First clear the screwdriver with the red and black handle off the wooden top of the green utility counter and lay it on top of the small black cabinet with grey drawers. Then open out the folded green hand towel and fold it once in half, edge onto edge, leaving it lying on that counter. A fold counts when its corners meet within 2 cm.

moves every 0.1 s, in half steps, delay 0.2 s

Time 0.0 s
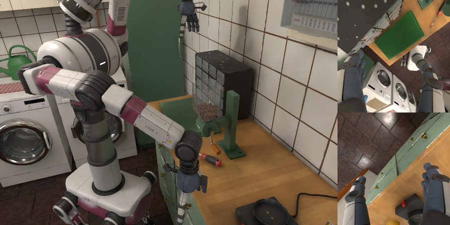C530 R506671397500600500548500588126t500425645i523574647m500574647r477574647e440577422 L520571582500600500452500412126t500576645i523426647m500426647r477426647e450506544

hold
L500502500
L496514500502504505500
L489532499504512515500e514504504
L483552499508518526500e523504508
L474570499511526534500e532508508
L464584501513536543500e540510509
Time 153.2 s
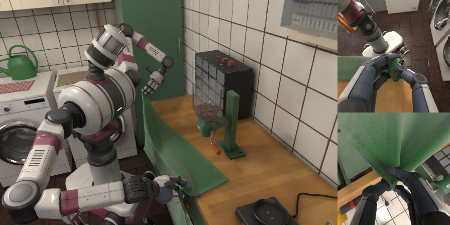C530 R502684423568555548477454585000t500495645i523494643m500513649r477495644e385643380 L456667614438569463468521592000t500504642i523497644m500486648r477497644e428581642

R513494500498498504500 L568534516517500473500
R513496500 L568530516517500473500
R515496500499500502500 L568524514517500473500
R517498501500500504500 L570520515517498473500
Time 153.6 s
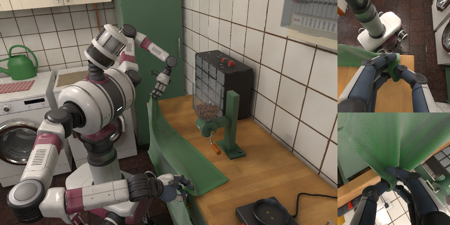C530 R505683424566557549476453585000t500495645i523494643m500513649r477495644e388643380 L471674617452583472473516595001t500505643i523497644m500486648r477497644e432583644

R517498501498498504500 L571516517517498473500
R517500501498498504500 L571516517517498473500
R518500499498498504500 L571516517517496473500r500502499
R518500499 L574516516516496474500
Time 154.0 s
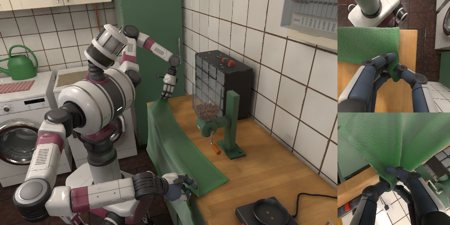C530 R508683424564559550477453585000t500495645i523494643m500513649r477495644e393643381 L486678621469594483474509596001t500505643i523498644m500486648r477497644e436585645

R519500502498498504500 L578516518514498474500
R519502502 L576516517513500477500
R519502502500500504500 L575514519511500481500e539508502
R520504500500500504500 L574514516509500484500
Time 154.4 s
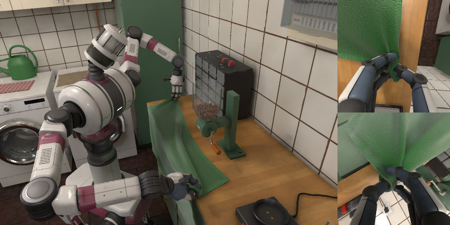C530 R512683424561561550477454585000t500495645i523494643m500513649r477495644e398642381 L502682624487599492474504596001t500505643i523498644m500486648r477497645e442587646

R520502500499498502500 L572514515509500484500
R516502499499498502500 L561512515508500486500
R513502500 L545508512507500490500
L523504506
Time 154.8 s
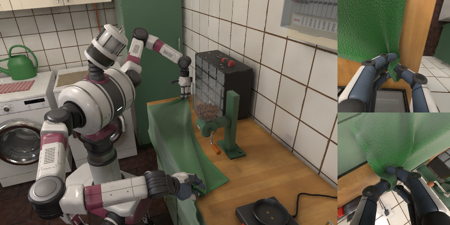C530 R516683424559562551477453585000t500495645i523494643m500513649r477495643e403643383 L517685628497600498474501597001t500505643i523498644m500486648r477497645e451590647

L508502502i500501500
hold
hold
hold
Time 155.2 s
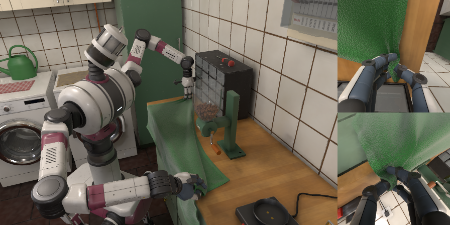C530 R516684424559563551477453585000t500495645i523494643m500513649r477495643e403643383 L521685628499600500474500597001t500505643i523498644m500486648r477497645e453591647

hold
hold
hold
hold
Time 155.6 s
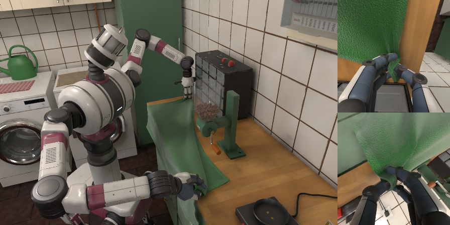C530 R516684424559563551477453585000t500495645i523494643m500513649r477495643e403643383 L520685628499600500474500597001t500505643i523499644m500486648r477497645e453591647

hold
hold
hold
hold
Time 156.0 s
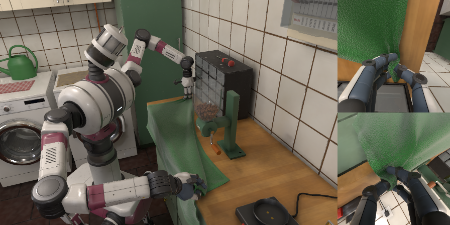C530 R516684424559563551477453585000t500495645i523494643m500513649r477495643e403643383 L520685628499600500474500597001t500505643i523499644m500486648r477497645e453591647

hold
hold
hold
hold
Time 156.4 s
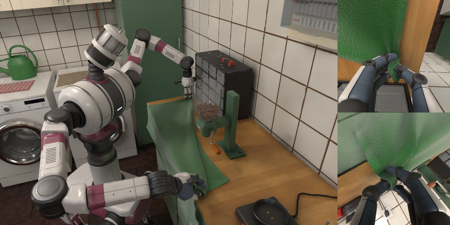C530 R516684424559563551477453585000t500495645i523494643m500513649r477495643e403643383 L520685628499600500474500597001t500505643i523499644m500486648r477497645e453591647

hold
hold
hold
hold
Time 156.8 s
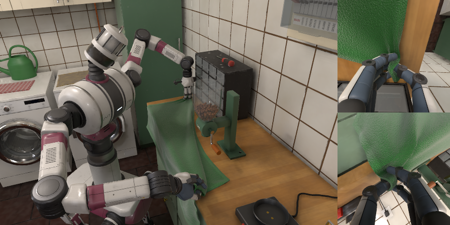C530 R516684424559563551477453585000t500495645i523494643m500513649r477495643e403643383 L520685628499600500474500597001t500505643i523499644m500486648r477497645e453591647

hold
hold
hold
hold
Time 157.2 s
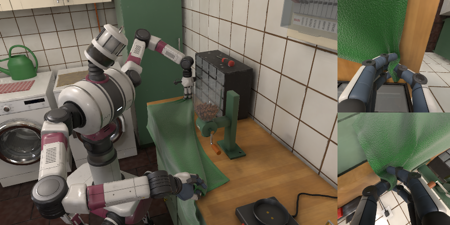C530 R516684424559563551477453585000t500495645i523494643m500513649r477495643e403643383 L520685628499600500474500597001t500505643i523499644m500486648r477497645e453591647

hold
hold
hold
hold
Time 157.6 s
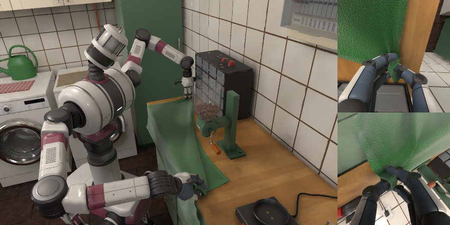C530 R516684424559563551477453585000t500495645i523494643m500513649r477495643e403643383 L520685628499600500474500597001t500505643i523499644m500486648r477497645e453591647

R504500500
R520498500497502501500e517504506
R538496498495504502500
R552496497495504502500
R559496496493506501500
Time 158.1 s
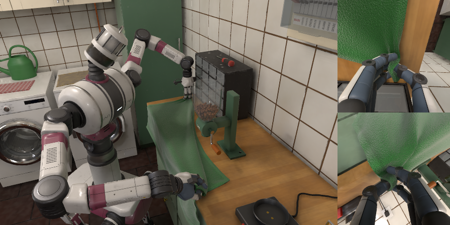C530 R519683424559563550478454586000t500495645i523494643m500513649r477495643e407643384 L520685628499600500474500597001t500505643i523499644m500486648r477497645e453591647

R562496495493506501500
R562494495493506501500
R552496497493506501500
R540498499
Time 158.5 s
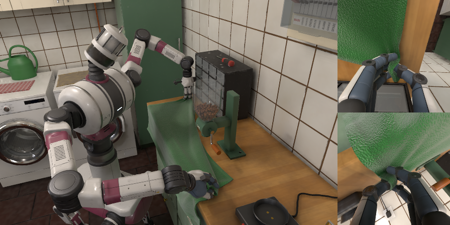C530 R531682423560566545481457588000t500496645i523494643m500513649r477495643e419641388 L520685628499600500474500597001t500505643i523499644m500486648r477497645e453591647

R523498497 L499500506499498497500t500496498i500497501m500509497r500499500
R508498497498502499500e506506505 L498498510t500503501i500493502m500505498r500495501
Re500506500 L498498510t500514502i500484502m500496499r500486502
L498498508t500509502i500490502m500501499r500492502
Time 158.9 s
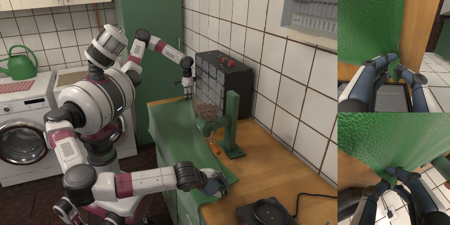C530 R539682423560568542483460590000t500496645i523494643m500513649r477495643e424640391 L520685629500600500473500596001t500505643i523498644m500486648r477496645e451591647

L499500506t500518502i500483502m500493499r500487501
R502500501 L498500505t500506501i500491501m500498499r500496500
L497498507t500510500i500485500m500491500r500491500
L498498508t500503500i500496500m500497500r500497500
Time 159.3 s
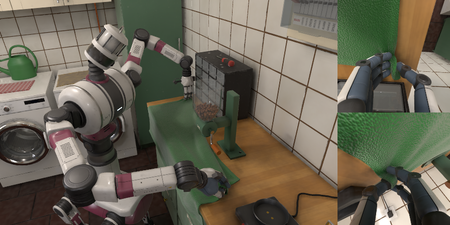C530 R538682422561568541484460590000t500496645i523494643m500513649r477495643e424640391 L520685630500600500473501596013t500515645i523485647m500484647r477485647e451591647

L499500506t500508500i500494500m500492500r500492500
L498500505t500504500i500501500m500497500r500496500
L497498507t500508500i500495500m500492500r500492500
L498498508t500503500i500499500m500497500r500497500
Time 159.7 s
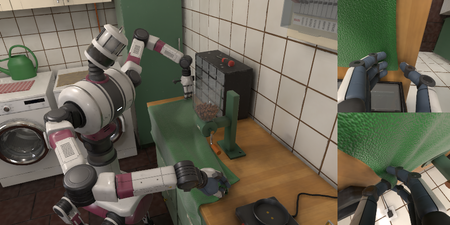C530 R539682423561568541484460590000t500496645i523494643m500513649r477495643e424640391 L520685632500600500473501596028t500523645i523475647m500478647r477478647e450591647

L499498506t500508500i500493500m500492500r500493500
L499500506m500495500
L498500504
hold
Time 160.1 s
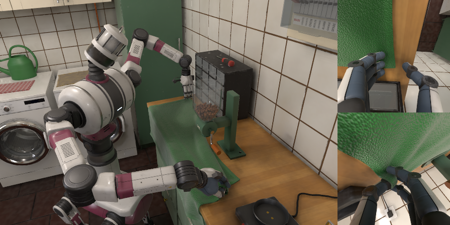C530 R539682423561568541484460590000t500496645i523494643m500513649r477495643e424640391 L519685634500600500473501596043t500531645i523470647m500470647r477470647e449590647

Lr500499500
hold
hold
hold
hold
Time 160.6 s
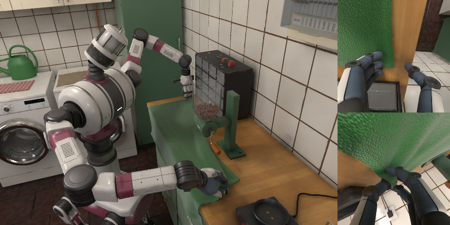C530 R539682423561568541484460590000t500496645i523494643m500513649r477495643e424640391 L519685634500600500473501596049t500534645i523467647m500468647r477468647e449590647

hold
hold
hold
hold
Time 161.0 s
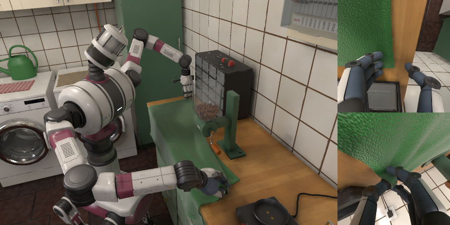C530 R539682423561568541484460590000t500496645i523494643m500513649r477495643e424640391 L519685634500600500473501596049t500534645i523467647m500468647r477468647e449590647

hold
hold
hold
hold
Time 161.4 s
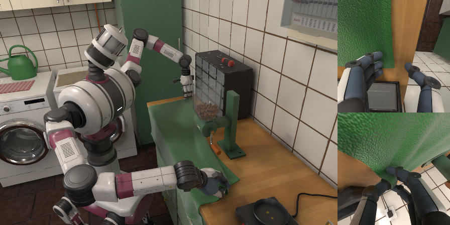C530 R539682423561568541484460590000t500496645i523494643m500513649r477495643e424640391 L519685634500600500473501596049t500534645i523467647m500468647r477468647e449590647

hold
hold
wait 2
L485488493501500503500t500498500i500502500m500501500r500501500
L467476485499500506500t500496499m500502499r500502499
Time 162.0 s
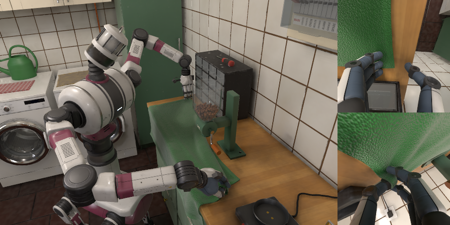C530 R539682423561568541484460590000t500496645i523494643m500513649r477495643e424640391 L519685634500600500473501596049t500534645i523467647m500468647r477468647e449590647

L445472475494502508500t500496500i500504500m500504500r500504500
L431480468491502511500t500496499i500502499m500502499r500502499
L420490463487502514500t500491498i500505498m500505499r500505499
L412498462484502517500t500498500i500502500m500501500r500501500
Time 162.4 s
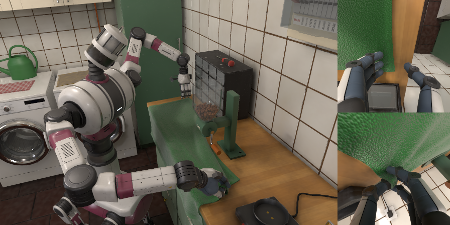C530 R539682423561568541484460590000t500496645i523494643m500513649r477495643e424640391 L511680630496600497474502597044t500531645i523469647m500470646r477470646e442587646

L410502461482502516500t500494499i500504500m500503500r500503500
L410504461482502516500t500503501i500500501m500500501r500500501
L412504462482502516500
L415504465483502514500
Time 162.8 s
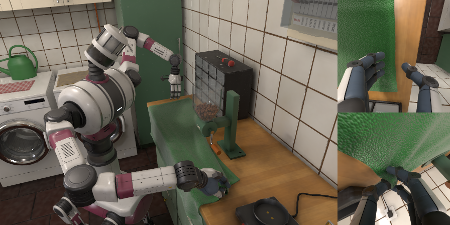C530 R539682423561568541484460590000t500496645i523494643m500513649r477495643e424640391 L492680622486598487475510596036t500527644i523473646m500473646r477473646e431585644

L429508472486500511500e466492489
L444514479491500509500t500501500e480492491
L459520484495500506500
L467524489
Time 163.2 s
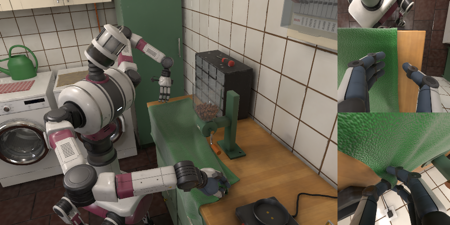C530 R538682423561568541484460590000t500496645i523494643m500513649r477495643e424640391 L477681615478595477474517595039t500529645i523472647m500472647r477472647e423584643

L475524493
L481522493t500497500i500503500m500503500r500503500
L490514493498500499500i500502500m500502500r500502500
L494510493494500499500t500493499i500504499m500504499r500504499
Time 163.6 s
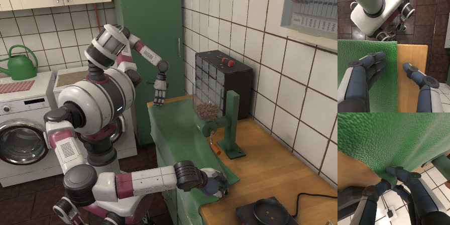C530 R538682423561568541484460590000t500496645i523494643m500513649r477495643e424640391 L469686613475594475474519595040t500530645i523472647m500472647r477472647e421584642

L500508491492500498500t500489498i500506499m500506499r500506499
L502508490490500498500
L502506490490500498500t500490498i500506499m500506499r500506499
L501504494492500498500t500495499i500505499r500504499
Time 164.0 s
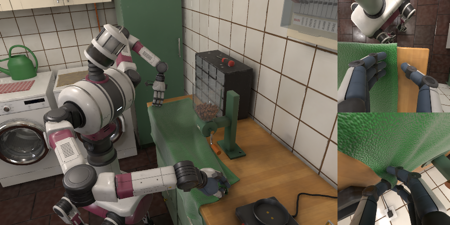C530 R538682423561568541484460590000t500496645i523494643m500513649r477495643e424641391 L468687612476593473474521594027t500522643i523477646m500477646r477477646e420585643

L502504495492500498500t500493498i500506499m500506499r500506499
L502502495494500499500t500494498i500505499m500505499
L502500495t500494499i500505499m500505499r500505500
L502498495t500495499m500504499r500504500
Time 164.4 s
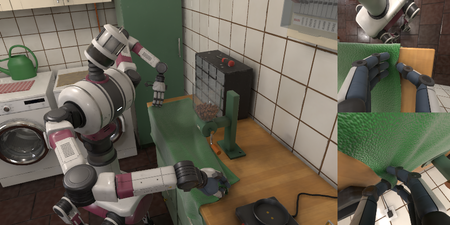C530 R538682423561568541484460590000t500496645i523494643m500513649r477495643e424640391 L468687610478592467474527593013t500514641i523483645m500483645r477483644e418587643

L502498495498500499500i500503500m500503500r500504500
L502496496t500497500i500503500m500503500r500503500
L502496496496500500500t500501502i500501501m500501501r500501501
L502496496t500504503i500499501m500499501r500499501
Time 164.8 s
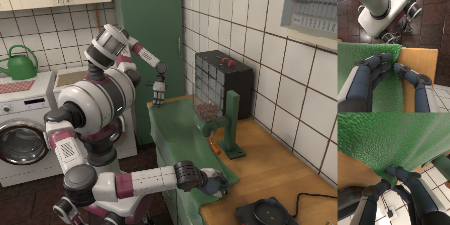C530 R539682423561568541484460590000t500496645i523494643m500513649r477495643e424640391 L468687609478591466474528592004t500509640i523487644m500487644r477487644e418587644

L502498496t500503502i500499501m500499501r500499501
L501500498i500501500m500501500r500500501
Lt500499500r500501500
Lt500498500i500502500m500502500r500502500
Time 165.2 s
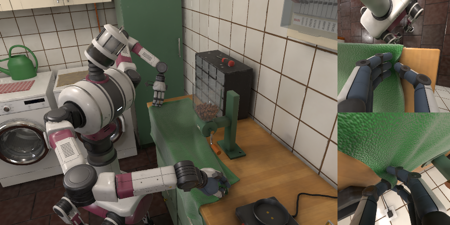C530 R539682423561568541484460590000t500496645i523494643m500513649r477495643e424640391 L469686608478591464474530592006t500511642i523488645m500487645r477488645e418588644

Lt500501503i500502502m500502502r500503501
Lt500501503
Lt500500502i500503501m500503501r500503501
Lt500497501i500506500m500506500r500505500
Lt500496501i500506500m500506500r500506500
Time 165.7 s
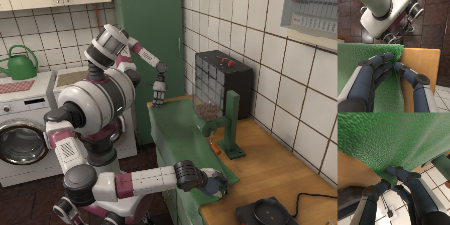C530 R539682423561568541484460590000t500496645i523494643m500513649r477495643e424640391 L469686608478591464474530592003t500511645i523490647m500490647r477490647e418588644

Lt500496501i500506500m500506500r500506500
Lt500495500i500506499m500506499r500507499
Lt500494499m500506499r500507499
Lt500494498m500505498r500505498
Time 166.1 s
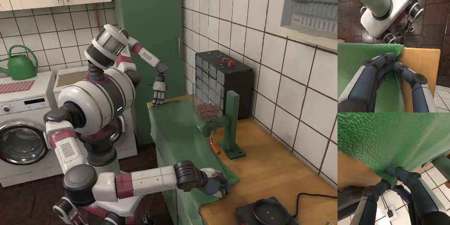C530 R539682423561568541484460590000t500496645i523494643m500513649r477495643e424640391 L469686608478591464474530592000t500508646i523497647m500494648r477494648e418588644

Lt500489495i500505498m500508497r500507497
R500500500 Lt500484492i500507497m500512495r500510496
Lr500509496
hold
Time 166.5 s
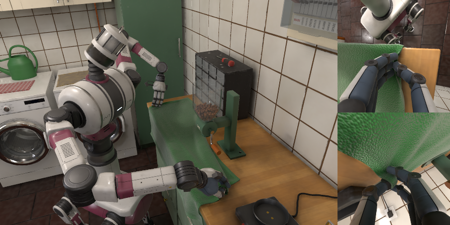C530 R538682423561568541484460590000t500496645i523494643m500513649r477495643e424640391 L469686608478591464475530592000t500505645i523502645m500493649r477497647e418588644

Lm500514494
hold
hold
hold
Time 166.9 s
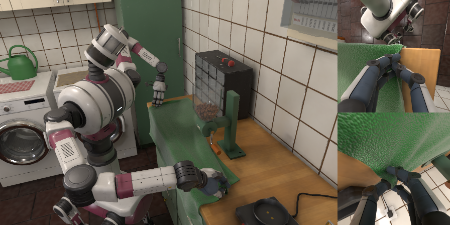C530 R538682423561568541484460590000t500496645i523494643m500513649r477495643e424640391 L469686608478591464475530592000t500504645i523506644m500492649r477500646e418588644

hold
hold
L499500502513504501500
L498498504523508502500t500491495i500498501m500511495r500502499
L498498504519506502500t500504499i500487503m500500497r500492501
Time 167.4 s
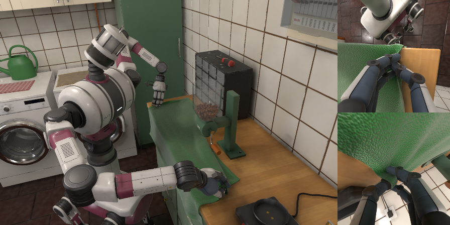C530 R538682423561568541484460590000t500496645i523494643m500513649r477495643e424640391 L469686608478591465475529592000t500504645i523506644m500492649r477500646e419587643

L500500504510502502500t500504500i500489503m500503497r500494501
L499500506506500501500t500512500i500483502m500494498r500485501
Lt500504501i500493501m500500499r500493501
R501502498502500501500 L498500504502498501500t500511500i500488500m500491499r500485500
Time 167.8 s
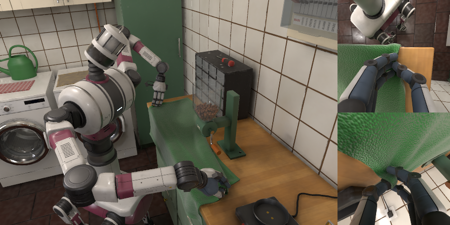C530 R538682423561568541484460590000t500496645i523494643m500513649r477495643e424640391 L469685609476594477478518596000t500507645i523496646m500492647r477495646e422583642

L498500504502500501500t500504500i500496500m500497500r500495500
L500500504502500501500t500512500i500489500m500489500r500490500
R500500500 L500498504502500501500t500504500i500496500m500496500r500499500
L498498504502500501500t500511500i500489500m500489500r500492500
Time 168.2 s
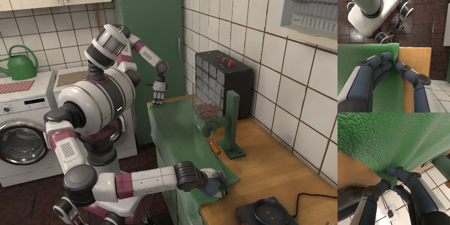C530 R539682423561568542484459590000t500496645i523494643m500513649r477495643e424641391 L468685610475594478478516596011t500515645i523486646m500486646r477483646e422583642

L498500504502500501500t500514500i500487500m500487500r500488500
Li500488500
hold
hold
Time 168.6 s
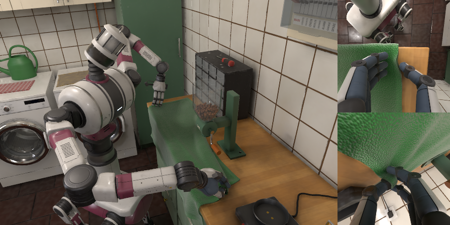C530 R538682423561568542484459590000t500496645i523494643m500513649r477495643e424641391 L468685611475595480477515596036t500527645i523474647m500474647r477474647e422582641

hold
hold
hold
hold
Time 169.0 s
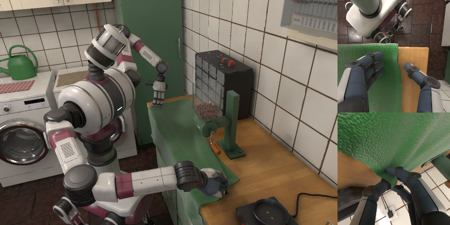C530 R538682423561568542484459590000t500496645i523494643m500513649r477495643e424641391 L468685611475595480477515596046t500533645i523469647m500469647r477468647e422582641

hold
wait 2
L499504497502500501500t500497500i500502500m500502500r500503500
L495508496503500503500t500496499r500502500
L494510495502500505500t500498500r500502500
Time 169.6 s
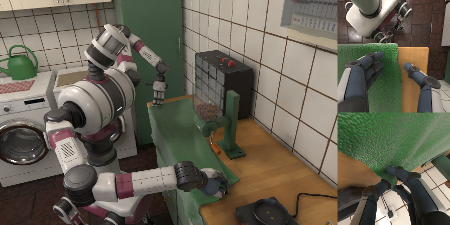C530 R538682423561568542484459590000t500496645i523494643m500513649r477495643e424641391 L468685611475595480477515596047t500533645i523469647m500469647r477468647e422582642

L494510495t500495499i500502500m500502500r500503500
L496510494499500502500t500492498i500504499m500504499r500505499
L497510492497500501500t500491498i500504499m500504499
L500508491495500502500t500488498i500506499m500506499r500507500
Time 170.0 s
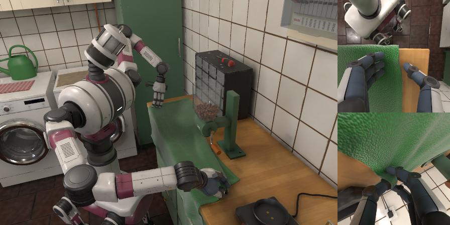C530 R538682423561568542484459590000t500496645i523494643m500513649r477495643e424641391 L467686610473594481477513597042t500531645i523471647m500471647r477470646e424582642

L500506491495500502500t500489498i500506499m500506499r500507500
L499506493496500500500t500491498i500506499m500506499r500506500
L498506495496500500500t500492498i500506499m500506499r500506500
L500506496496500500500i500506499m500506499r500506500
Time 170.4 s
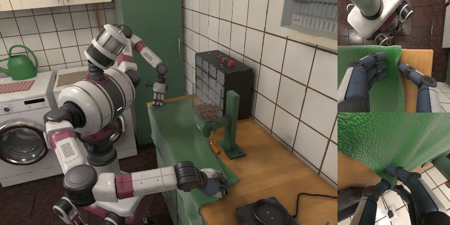C530 R538682423561568542484459590000t500496645i523494643m500513649r477495643e424641391 L467687609473594478477516596026t500520643i523476645m500476645r477477645e424583642

L500506496496500500500t500495499i500505500m500505500
L500504496494500499500t500496500i500504500m500504500r500505501
L500504496493500501500t500496500i500503500m500504500r500505501
L499504497493500501500t500496500i500504500m500504500r500505501
